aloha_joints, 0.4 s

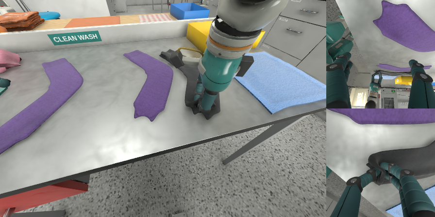R joints 79 56 -92 126 61 -76 120, 352 -168 820, 15 -9 -98, 88 -45 17, 0, tips 0 -7 146, 12 7 147, -12 9 147. L joints -60 140 35 109 -12 34 -14, 362 240 902, 0 -58 -81, 100 0 0, 126, tips 0 75 145, 12 -74 147, -12 -74 147. Torso joints 483. Base. Head -15 50. Camera 182 -20 1034, 62 -17 -77, -26 -97 0
[-1.045, 2.440, 0.604, 1.897, -0.213, 0.586, -0.241, 1.00, 0.000, 0.075, 0.145, 0.012, -0.074, 0.147, -0.012, -0.074, 0.147, 1.377, 0.981, -1.598, 2.202, 1.071, -1.327, 2.094, 0.00, 0.000, -0.007, 0.146, 0.012, 0.007, 0.147, -0.012, 0.009, 0.147, 0.483, 0.000, 0.000, 0.000, -0.260, 0.873]

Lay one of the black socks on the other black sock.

[-1.045, 2.440, 0.603, 1.898, -0.213, 0.586, -0.240, 1.00, 0.000, 0.075, 0.145, 0.012, -0.074, 0.147, -0.012, -0.074, 0.147, 1.375, 1.001, -1.579, 2.181, 1.136, -1.298, 2.055, 0.42, 0.000, -0.038, 0.145, 0.012, 0.036, 0.146, -0.012, 0.036, 0.146, 0.483, 0.000, 0.000, 0.000, -0.260, 0.871]
